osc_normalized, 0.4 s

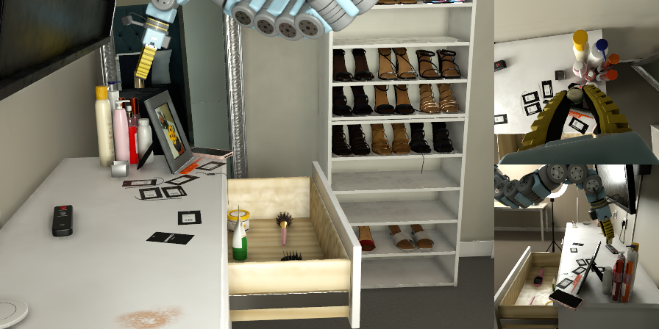R 770 -179 458, 37 7 -93, 17 -98 0, 22. Base. Camera 528 1678 708, -3 -96 -27, -100 3 -2

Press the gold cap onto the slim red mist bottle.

[0.171, -0.168, -0.091, 0.000, 0.000, 0.000, 0.93, 0.000, -0.002, 0.000]
